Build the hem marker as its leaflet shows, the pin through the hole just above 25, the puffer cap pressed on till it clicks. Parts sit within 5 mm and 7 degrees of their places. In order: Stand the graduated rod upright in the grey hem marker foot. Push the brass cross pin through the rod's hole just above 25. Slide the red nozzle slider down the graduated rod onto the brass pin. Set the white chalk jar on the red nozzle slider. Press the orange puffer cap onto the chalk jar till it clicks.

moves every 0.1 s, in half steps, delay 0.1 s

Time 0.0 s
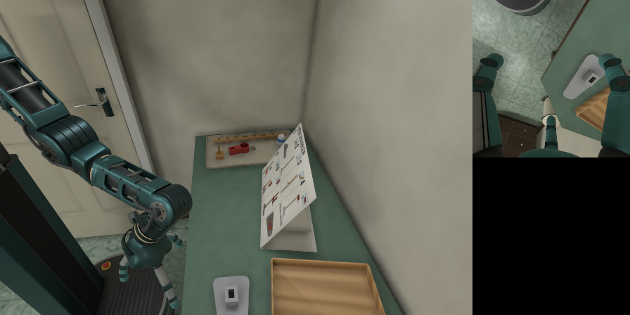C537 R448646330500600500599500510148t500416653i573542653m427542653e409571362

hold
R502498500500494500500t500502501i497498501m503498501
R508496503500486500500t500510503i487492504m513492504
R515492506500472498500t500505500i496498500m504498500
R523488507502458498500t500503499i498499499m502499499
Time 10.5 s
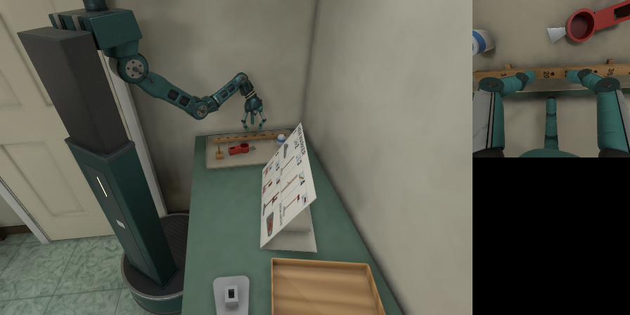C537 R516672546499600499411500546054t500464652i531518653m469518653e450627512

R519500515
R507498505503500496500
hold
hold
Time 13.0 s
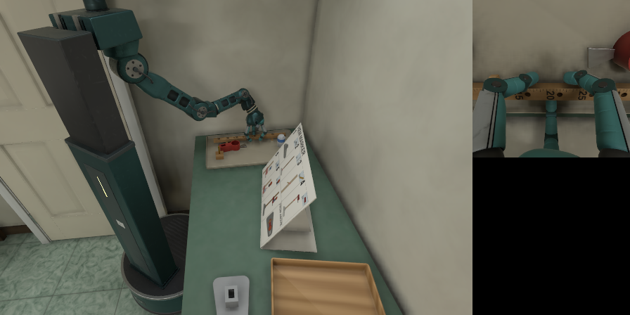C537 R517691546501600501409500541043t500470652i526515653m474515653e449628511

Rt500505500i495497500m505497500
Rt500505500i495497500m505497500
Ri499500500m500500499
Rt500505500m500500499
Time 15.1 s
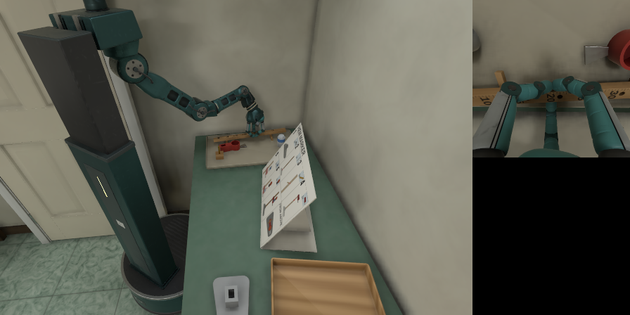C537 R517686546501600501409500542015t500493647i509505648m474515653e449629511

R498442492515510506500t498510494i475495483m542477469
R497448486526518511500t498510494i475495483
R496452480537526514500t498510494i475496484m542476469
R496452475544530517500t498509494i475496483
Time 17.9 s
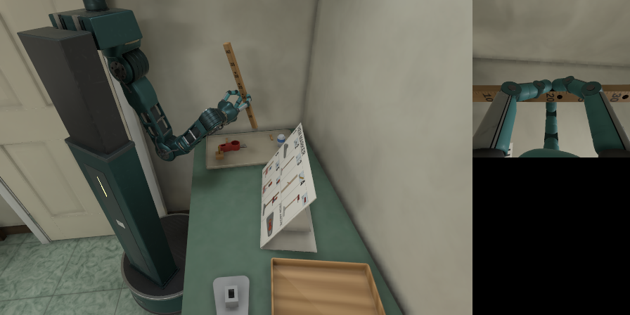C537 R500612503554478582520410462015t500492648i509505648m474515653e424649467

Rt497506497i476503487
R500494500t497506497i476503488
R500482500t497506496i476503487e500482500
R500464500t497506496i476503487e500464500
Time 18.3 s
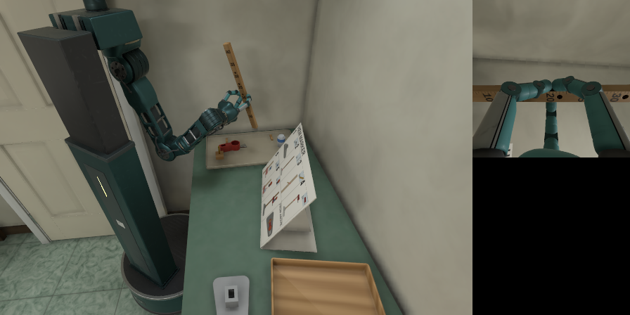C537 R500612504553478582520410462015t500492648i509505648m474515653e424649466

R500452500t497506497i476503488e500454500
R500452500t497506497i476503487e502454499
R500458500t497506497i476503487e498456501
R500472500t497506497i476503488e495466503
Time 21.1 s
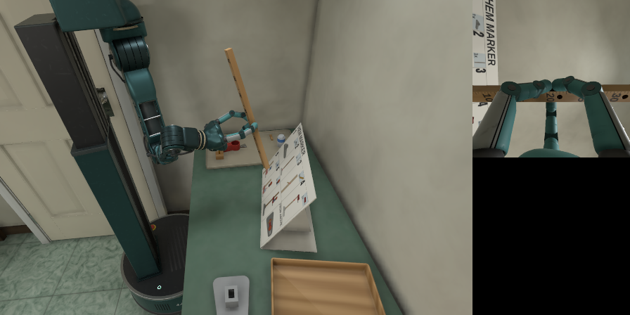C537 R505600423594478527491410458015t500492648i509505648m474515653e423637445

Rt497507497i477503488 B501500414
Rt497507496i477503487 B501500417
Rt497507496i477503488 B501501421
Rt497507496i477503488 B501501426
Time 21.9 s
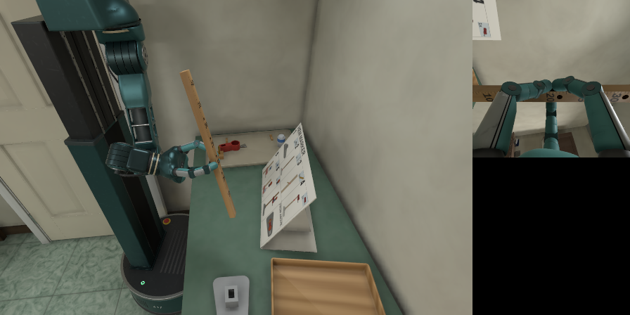C537 R480600378596478485474410466015t500492648i509505648m474515653e416637433

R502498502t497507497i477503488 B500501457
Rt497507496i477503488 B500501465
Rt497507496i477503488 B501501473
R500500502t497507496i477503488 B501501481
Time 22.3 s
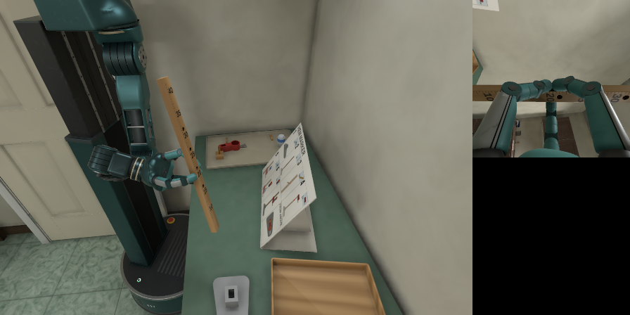C537 R471599369594478474470410470015t500492648i509505648m474515653e412637431

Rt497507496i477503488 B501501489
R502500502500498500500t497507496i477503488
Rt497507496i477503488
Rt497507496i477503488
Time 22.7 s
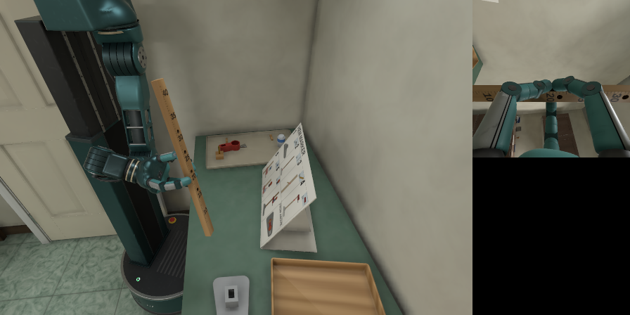C537 R469600367593478472470410470015t500492648i509505648m474515653e412637430

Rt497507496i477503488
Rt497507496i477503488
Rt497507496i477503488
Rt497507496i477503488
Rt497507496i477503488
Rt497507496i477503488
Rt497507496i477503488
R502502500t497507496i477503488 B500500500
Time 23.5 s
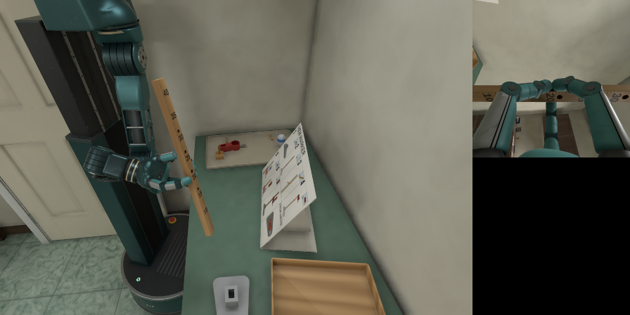C537 R469599367593478472470410470015t500492648i509505648m474515653e412637430

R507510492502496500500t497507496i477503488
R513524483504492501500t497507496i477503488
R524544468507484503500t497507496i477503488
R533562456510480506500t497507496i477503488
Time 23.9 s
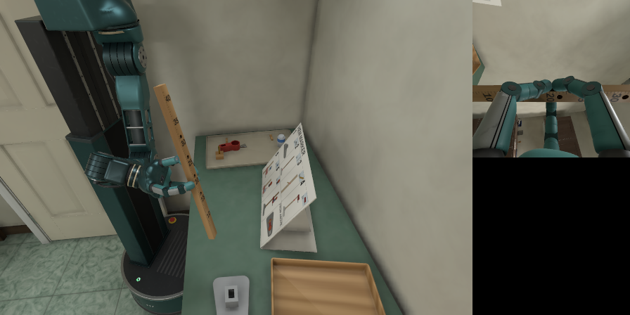C537 R471603365594479475471410467015t500492648i509505648m474515653e412636428

R541572446510478508500t497507496i477503488
R543576443511478512500t497507496i477503488
R543578445514480515500t497507496i477503488
R544578447514484517500t497507496i477503488
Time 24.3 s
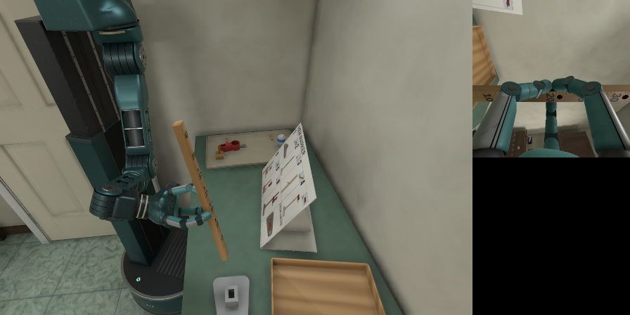C537 R479618354598486490482411457015t500492648i509505648m474515653e415632417

R542576448513488520500t497507496i477503488
R539570453509490521500t497507496i477503488
R531554463506494519500t497507496i477503488
R519536475505498513500t497507496i477503488
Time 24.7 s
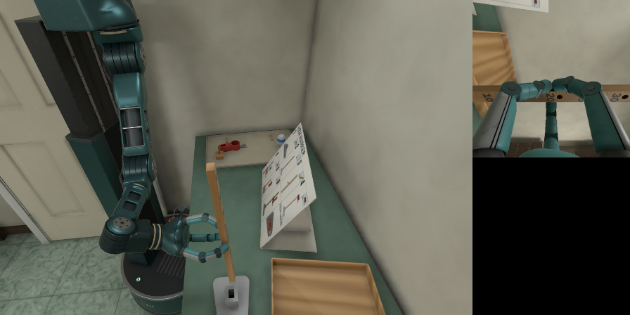C537 R488633344600499498498414449015t500492648i509505648m474515653e419624403

R510518490502500508500t497507496i477503488
Rt497507496i477503488
Rt497507496i477503488
Rt497507496i477503488
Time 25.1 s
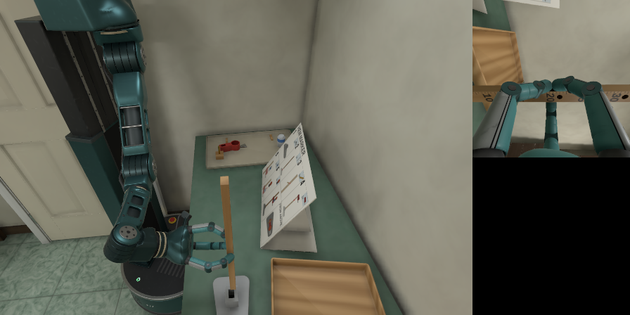C537 R490637342600503499502414448015t500492648i509505648m474515653e421621399

R498500498t497507496i477503488
R496508493t497507496i477503488
R494514489500502500500t497507496i477503488
R491520488500502498500t497507496i477503488
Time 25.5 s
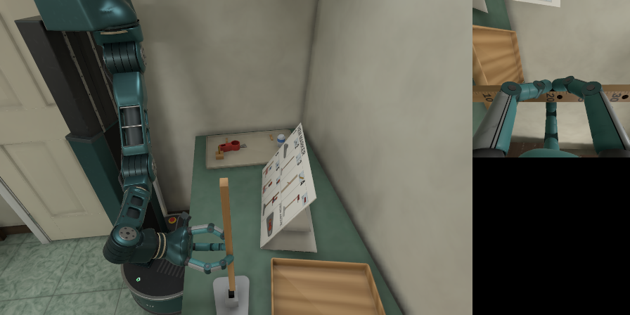C537 R489638341600503499502414448015t500492648i509505648m474515653e421621398

R491518488t497507496i477503488
R494512491t497507496i477503488
R497504497500502500500t497507496i477503488
R500500500t497507496i477503488
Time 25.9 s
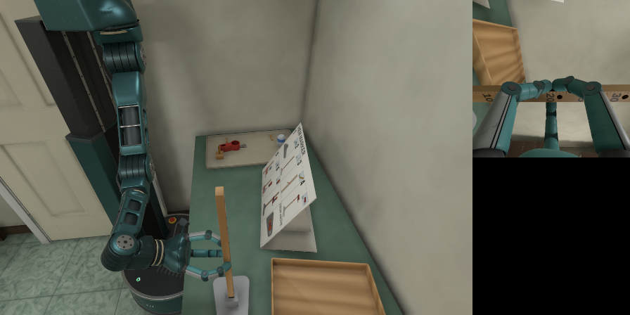C537 R488641339600502498501414448015t500492648i509505648m474515653e421619396

Rt497507496i477503488
Rt497507496i477503488
Rt497507496i477503488
R500502500t497507496i477503488
R502504500500498500500t497507496i477503488
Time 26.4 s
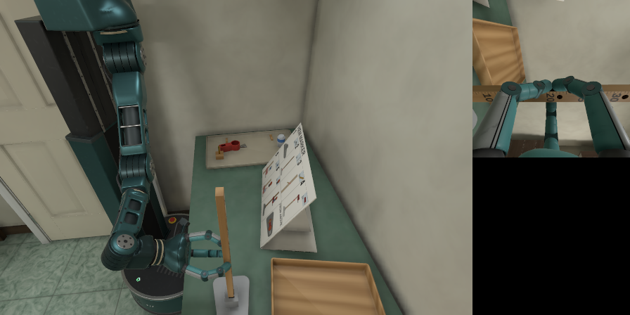C537 R488641339600502497501414448015t500492648i509505648m474515653e421620397

R502506502t497507496i477503488
R502508502t497507496i477503488
R500510502t497507496i477503488
R500510500t497507496i477503488
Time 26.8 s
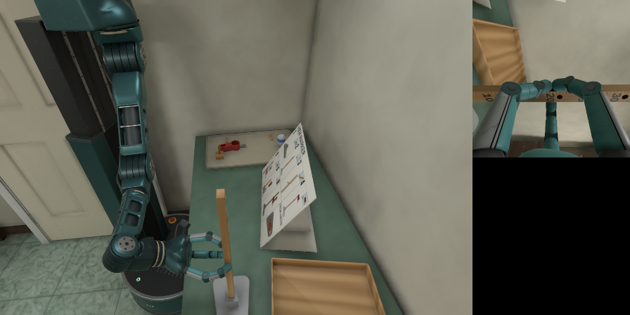C537 R488643339600502498501414448015t500492648i509505648m474515653e421619396

Rt497507496i477503488
R498504500t497507496i477503488
Rt497507496i477503488
Rt497507496i477503488
Rt497507496i477503488
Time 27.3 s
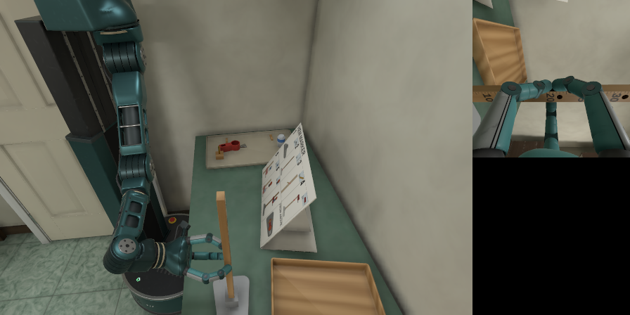C537 R488644339600502498501414448015t500492648i509505648m474515653e421619396

R500504500t497507496i477503488
R500514500t497507496i477503488
R500524500t497507496i477503488
R500530500t497507496i477503488
R500528500t497507496i477503488
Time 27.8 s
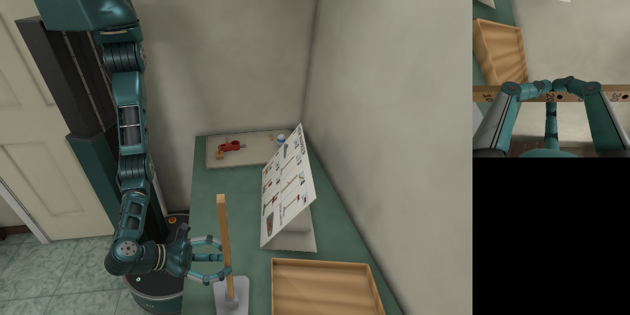C537 R488647339600502498501414448015t500492648i509505648m474515653e421619395

R500520500t497507496i477503488
R500512500t497507496i477503488
Rt497507496i477503488
Rt497507496i477503488
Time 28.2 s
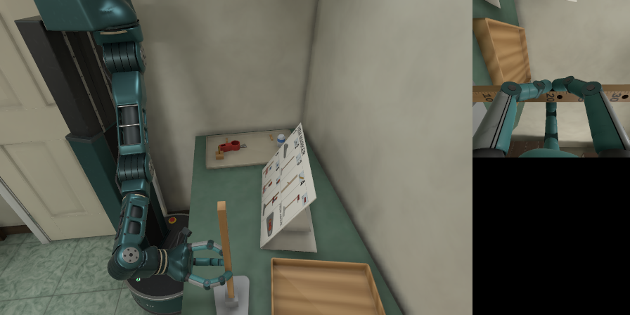C537 R488651339600502498501414448015t500492648i509505648m474515653e421618394

Rt497507496i477503488
Rt497507496i477503488
Rt499503498i488499495m525486487
Rt500499500i499500500m501500500
Ri501501500m499500500
Rt500498500i502501500m499500500
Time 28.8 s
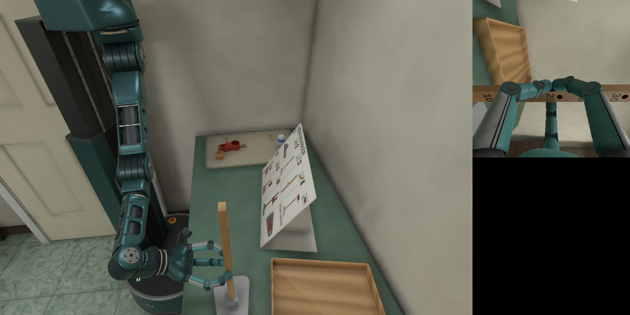C537 R488651339600502498501414448016t500492648i509505648m473515653e421617394

Rt500498500i503502500m500500499
Rt500497500i503502500m500500499
Rt500483502i511506502m495503499
Rt500472503i517510503m489507499
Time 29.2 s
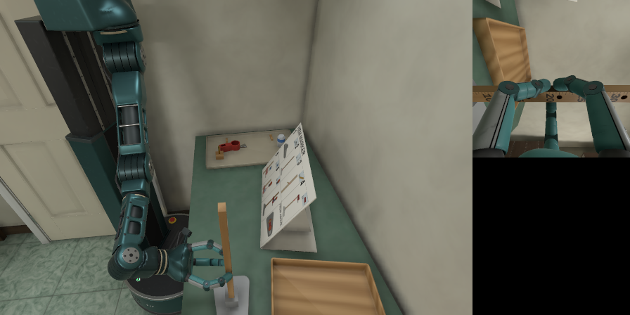C537 R488651339600502498501414448022t500489648i511506648m471517653e421618394

Rt500475504i518510504
Rt500487502m495503500
Rt500497501i507504501m501500500
Rm503498500
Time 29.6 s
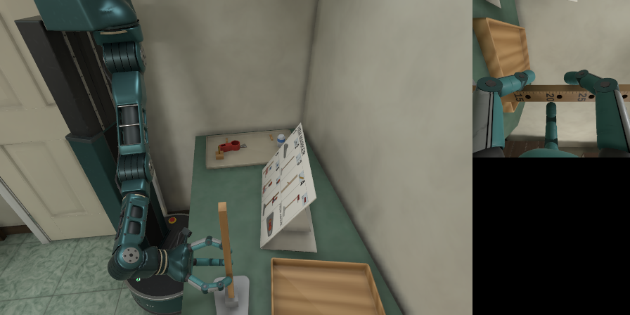C537 R488651339600502498501414448060t500463652i529516652m461522652e421618394

Ri502501500m504498500
Rm504498500
Rm504498500
hold
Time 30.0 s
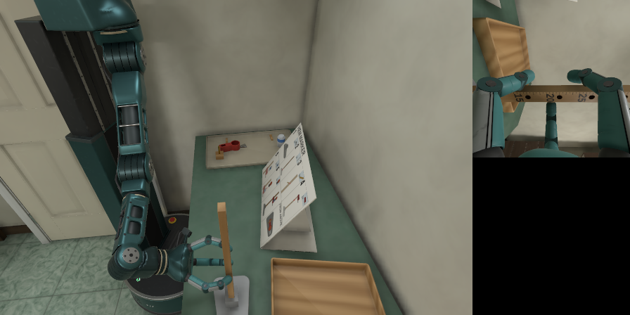C537 R488651339600502498501414448060t500463652i532518652m465520652e421618394

hold
hold
hold
hold
R496500501t500499500i501501500
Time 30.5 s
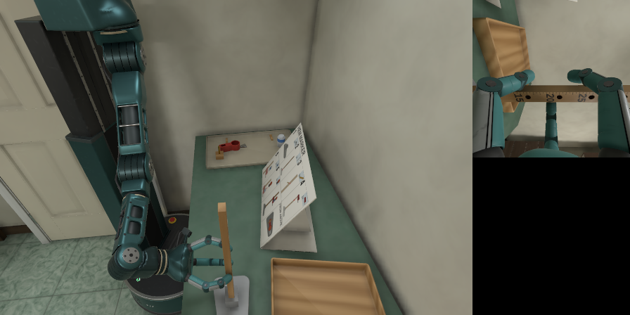C537 R488651339600502498501414448058t500463652i532518652m467519652e421618394

R492498500t500498500i502501500m499501500
R480494500
R468492503t500499500
R460496513506502501500
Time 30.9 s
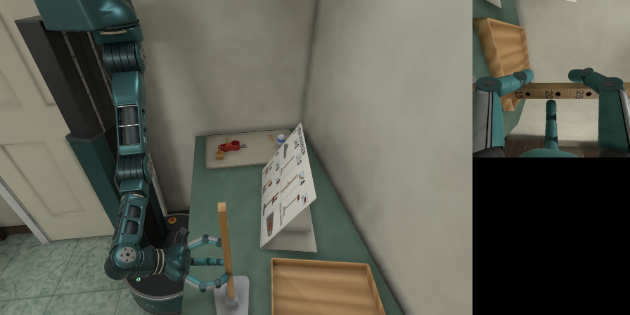C537 R485651339600502498501414448061t500461652i533519652m467519652e420618395

R461500529511506502500t500502500i499499500m501499500
R474512557521514502500t500504499i495497499m506497499
R487522583529518504500t500502500i499499500m501499500
R502526602534520507500t500503499i496498499m504497499
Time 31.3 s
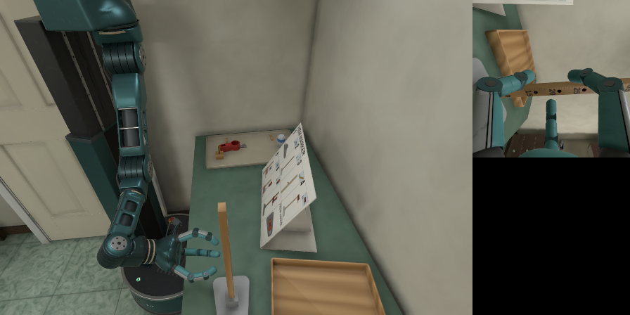C537 R479652347600505491499421439056t500463652i531518652m469518652e416625404

R509524608535518509500t500511497i488493496m513493496
R512520612535516511500t500500501i500500501m500500501
R514516610536516515500t500507499i492495498m509495498
R518516609537514519500t500497502i503502503m496502502
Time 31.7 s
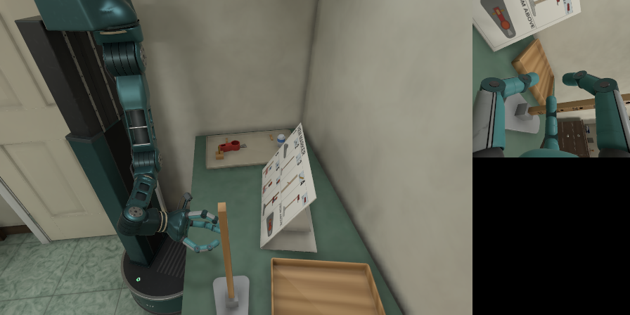C537 R480657369597516481495438422044t500468651i526515651m475515651e415636428

R520514608536512523500t500503499i496498499m504497499
R519514606534510525500t500509498i490494497m511494497
R517512607533508528500t500499501i501501501m498501501
R515512607531506530500t500503500i496498500m503498500
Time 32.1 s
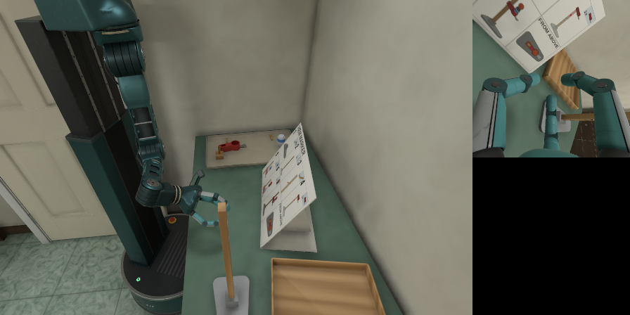C537 R484661391590537479496458409031t500474650i520512650m481511650e413639448

R513512608530504532500t500497502i505503503m494503503
R511512608528502533500t500501500i499499500m501499500
R509510607526500533500t500505499i494496498m507496498
R503508608522498536500t500500501i500500501m500500501
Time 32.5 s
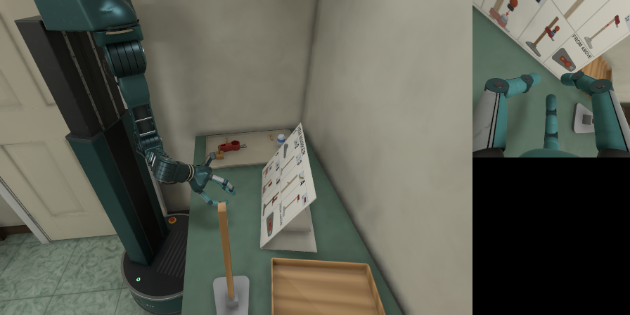C537 R486664414578561486501476403035t500472652i522513652m478512652e408639459

R501506608520494537500t500505499i494497498m506497498
R497506609516492535500t500499501i503502502m496502502
R495506608514492534500t500502500i498499500m502499500
R491506608512490534500t500504499i495497499m505497499
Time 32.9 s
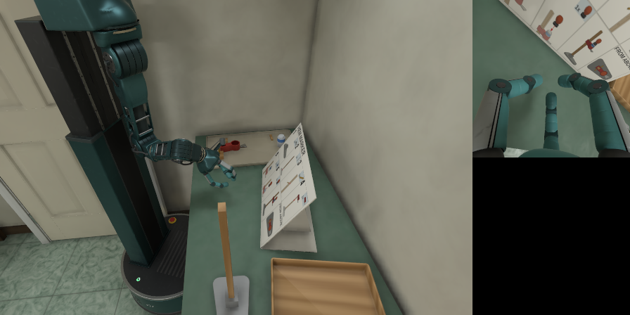C537 R485665436560580497508490401028t500476652i519511651m481511651e403638459

R489506609510490535500t500500501i502501501m498501501
R487506609507492533500t500499501
R485506610505494532500
R485506608503496532500
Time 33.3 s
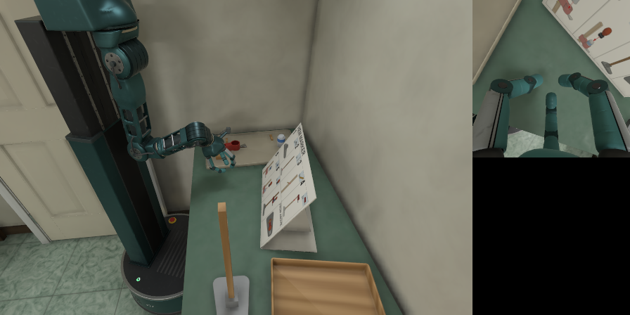C537 R482667459540592504515497401029t500476652i520511652m481511652e402639454

R485506610501500533500
R485508610499506531500
R486508612498512527500
R485508610499516525500
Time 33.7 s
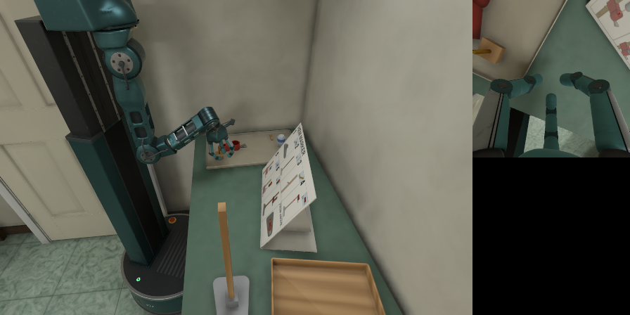C537 R478669484517599501512499401032t500476653i521512652m479512653e412639451

R483506610501520522500
R482504606502522518500
R481502598501522516500
R484502575503516512500
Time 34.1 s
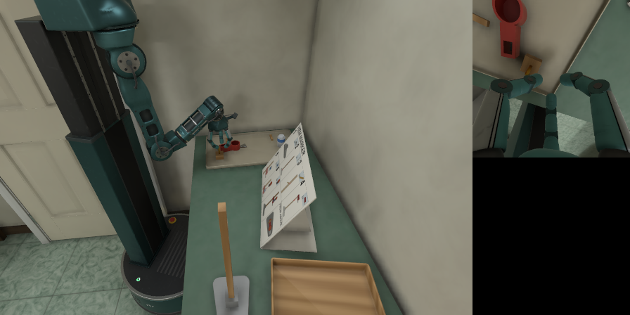C537 R474670503504600499499499400032t500476653i521512652m479512653e419639454

R489500552501510506500
R495500526502506502500
hold
hold
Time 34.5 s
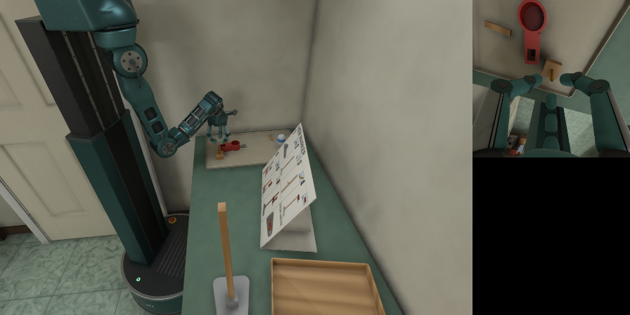C537 R472670512500600500492500400032t500476653i521512652m479512653e422639458

hold
R497508495
R492518492
R492530492
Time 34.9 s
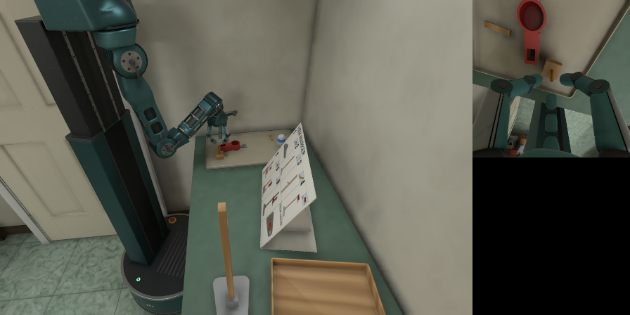C537 R471671512500600500492500400032t500476653i521512652m479512653e422639458

R495536495500498500500t500503500i498499500m502499500
R497536497t500505498i494497497m506496497
R500532498t500502500i498499500m502499500
R500524500t500502499i498499499m502499499
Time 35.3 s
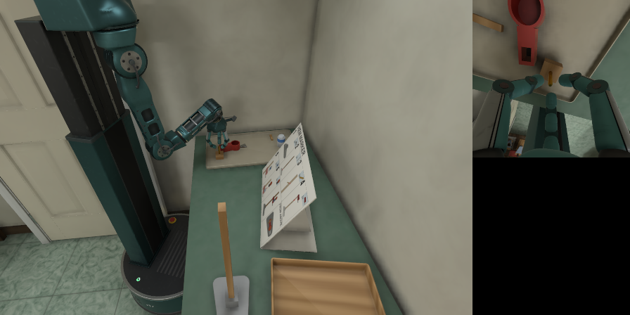C537 R470678511500600500493500400025t500479652i518510651m482510651e419639455

R500516500t500510496i489494495m511494495
R500508500t500501501i500500501m500500501
Rt500503499i495497498m505497498
Rt500510496i487492493m513492493
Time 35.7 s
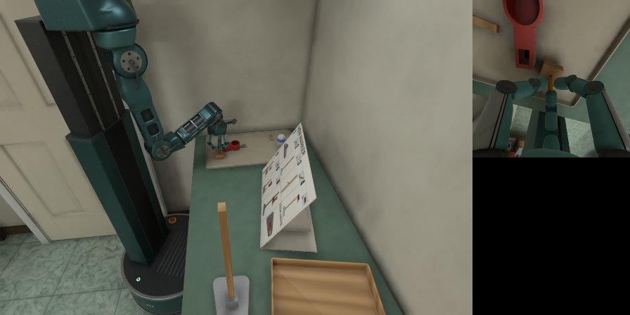C537 R470681511500600500493500400015t500484651i513508650m487508650e418639455

Rt500501501i500500502m500500502
Rt500500503i502501504m498501504
Rt500501499i498499499m502499499
Rt500517491i480488486m521488486
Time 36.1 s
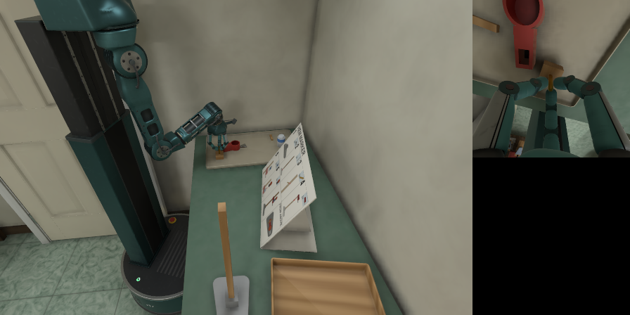C537 R470681511500600500493500400011t500485652i512507652m488507652e418639455

Rt500528482i467481472m533481472
Rt500501500i499500500m501499500
Rt500511495i487492492m513492492
Rt500521487i475486480m525486480
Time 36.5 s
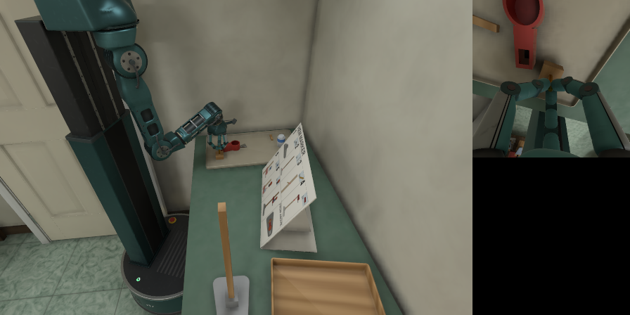C537 R470681511500600500493500400003t500489650i508505649m492504650e418639455

Rt500524483i472484475m528484474
Rm528484475
Rt500523484i473484476
Rm527484476
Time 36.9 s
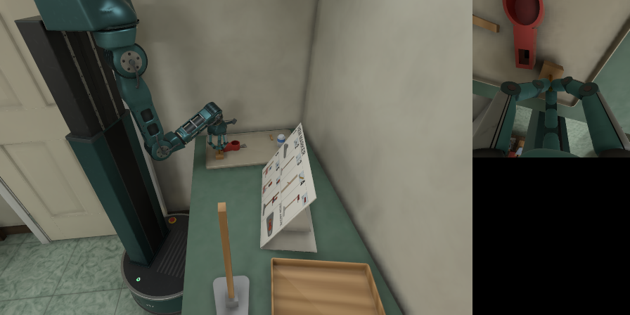C537 R470681511500600500493500400001t500490650i507504649m493504649e418639455

hold
R500498500
R500490500
R500478500
R500460500
R502446498
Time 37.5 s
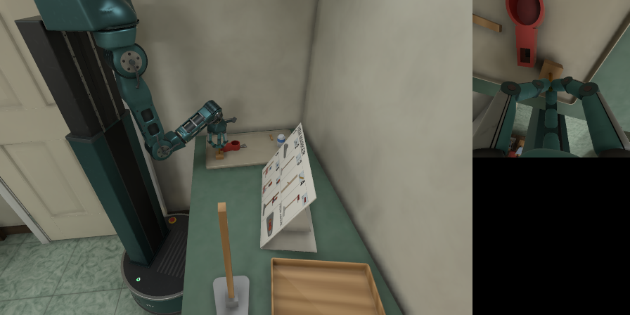C537 R470678511500600500493500400001t500490650i507504649m493504649e418639455

R507446484500498498500
R513456464499494494500
R521472436497486486500
R527484410495480479500
